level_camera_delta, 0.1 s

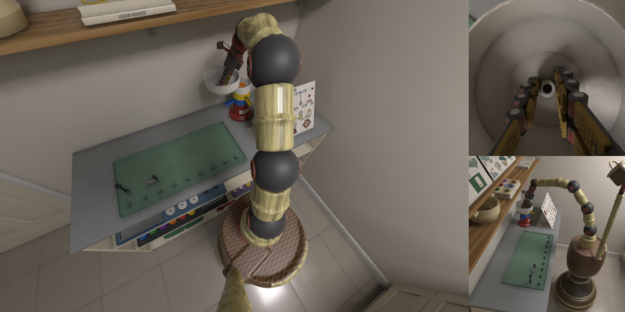R -63 516 785, -39 91 14, 36 1 93, 21. Base. Camera 817, 0 85 53, 100 0 0

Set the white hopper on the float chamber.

R543496536500503499479
